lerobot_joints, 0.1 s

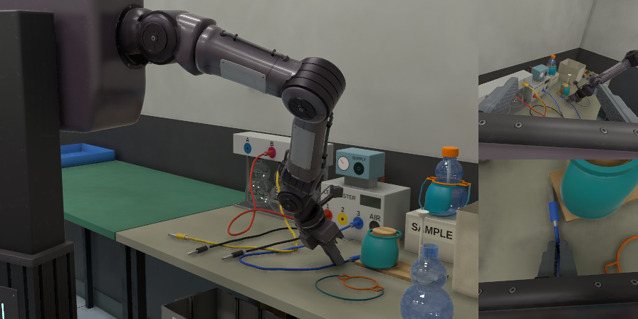R joints 3 75 -51 101 -10 -43 113, 415 -456 17, 47 -32 -82, -56 -83 1, 4. L joints 30 67 -17 108 -42 48 -109, 493 158 478, 15 -99 -7, -98 -16 13, 110. Torso joints 811. Base. Camera -958 -907 522, 87 45 -18, 46 -89 0
{"right_j1.pos": 2.8, "right_j2.pos": 74.9, "right_j3.pos": -50.6, "right_j4.pos": 101.2, "right_j5.pos": -10.4, "right_j6.pos": -43.3, "right_j7.pos": 113.4, "right_grip.pos": 4, "left_j1.pos": 29.6, "left_j2.pos": 67.2, "left_j3.pos": -17.2, "left_j4.pos": 108.1, "left_j5.pos": -42.4, "left_j6.pos": 47.5, "left_j7.pos": -108.9, "left_grip.pos": 100, "t1.pos": 810.9, "forward.pos": 0.0, "left.pos": 0.0, "turn_left.pos": 0.0}

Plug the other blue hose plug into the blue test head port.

{"right_j1.pos": 2.8, "right_j2.pos": 74.9, "right_j3.pos": -50.6, "right_j4.pos": 101.2, "right_j5.pos": -10.4, "right_j6.pos": -43.3, "right_j7.pos": 113.4, "right_grip.pos": 0, "left_j1.pos": 29.6, "left_j2.pos": 67.2, "left_j3.pos": -17.2, "left_j4.pos": 108.1, "left_j5.pos": -42.4, "left_j6.pos": 47.5, "left_j7.pos": -108.9, "left_grip.pos": 100, "t1.pos": 810.9, "forward.pos": 0.0, "left.pos": 0.0, "turn_left.pos": 0.0}
